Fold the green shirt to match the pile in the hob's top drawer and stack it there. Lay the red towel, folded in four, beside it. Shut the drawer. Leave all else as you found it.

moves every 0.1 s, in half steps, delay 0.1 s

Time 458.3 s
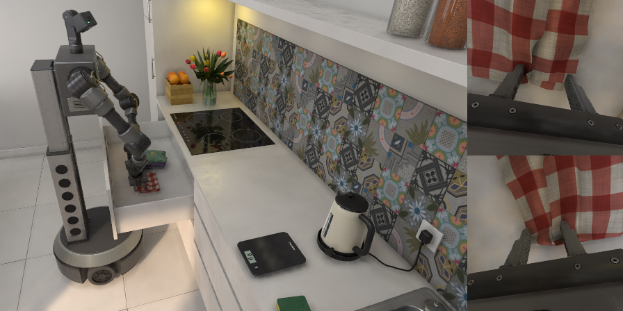C530 R370825701498596529593491537046e390710643 L357826735510599494407507464066e342710784

R499504496499502498490 L497502499502500495490
R496504495499500498490 L495502498
R497502497499500498497 L493502498501500497493
R495502498501500497500 L493502498
R495502498501500497497 L493502498501500497495
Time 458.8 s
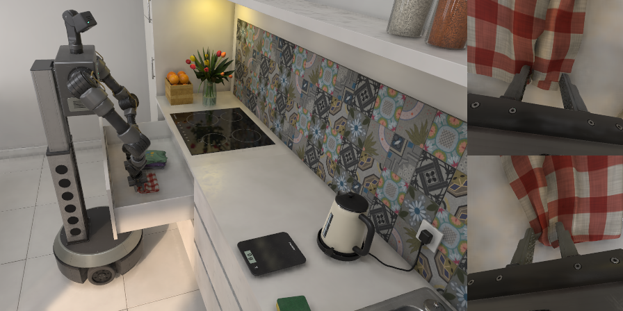C530 R370825701499596529593490536034e389711642 L356826735512599495407510464049e342711784

R492502496501500497500 L493502498
R495502498501500497497 L493500498501500497495
R495502498501500497500 L493502498501500497500
R495502498500500496496 L493500498500500496495
R493502498500500496500 L493500498502500495500
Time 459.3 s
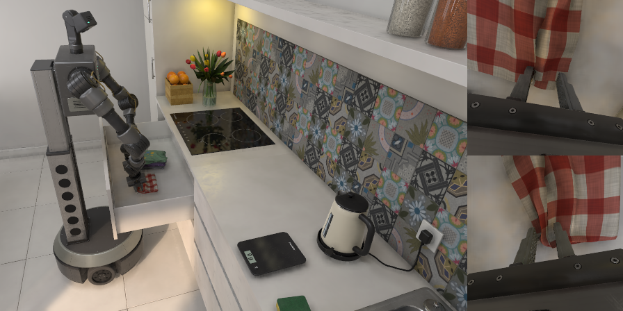C530 R369825700501595530592487536024e389711641 L355826734514599496408512464034e341711784

R495502498e491508488 L494502500
L496502500501500497500
R497502499
hold
L500502500
hold
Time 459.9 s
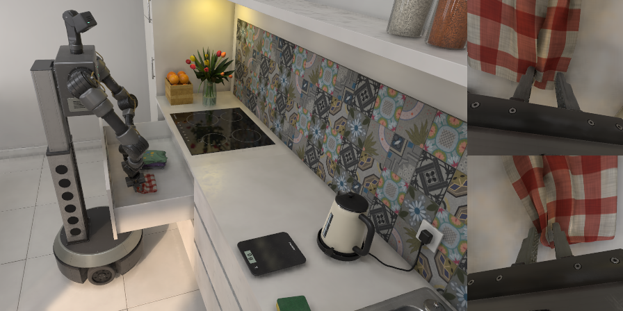C530 R368825700503595530592485536023e387712640 L354826734517599497408514464034e340712784

R497502499500500500504
R495502498501498502500 L498502501
R493502498500498504507 L497502499501500502505
R493502498
R495502498499500503504 L497502499499500503503
R493502498499500503500
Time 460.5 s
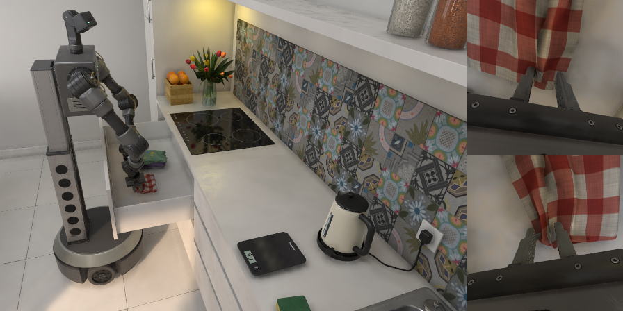C530 R367825700502595530592487536030e388712640 L354826734516599497408514464034e340712784

R493502498500500504504
R493502498500500504500
R495502498499500503504 L498502501500500500503
R495502498499500503500
R495502498499500503503 L498502501499500503504
